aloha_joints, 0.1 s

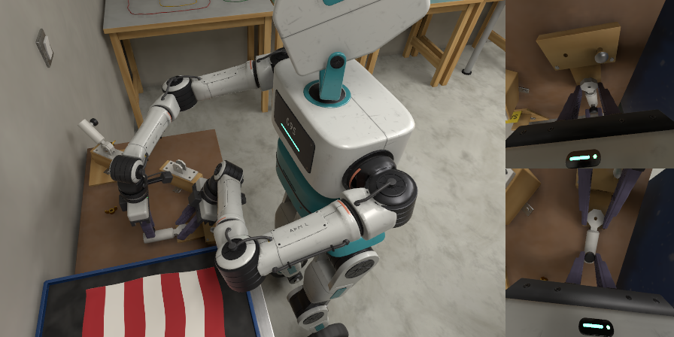R joints 76 19 -82 76 -103 90 -117, 524 -87 58, 0 0 -100, 12 99 0, 25. L joints 76 2 -107 104 -144 84 -75, 438 -76 28, 58 -8 -81, 13 99 -1, 39. Torso joints 386. Base. Camera 446 542 944, -24 -63 -74, -94 35 0
[1.332, 0.026, -1.869, 1.807, -2.510, 1.467, -1.308, 0.31, 1.329, 0.338, -1.435, 1.333, -1.806, 1.569, -2.043, 0.19, 0.386, 0.000, 0.000, 0.000]

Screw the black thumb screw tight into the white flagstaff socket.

[1.333, 0.026, -1.868, 1.807, -2.507, 1.467, -1.310, 0.23, 1.323, 0.337, -1.429, 1.333, -1.812, 1.572, -1.926, 0.00, 0.386, 0.000, 0.000, 0.000]
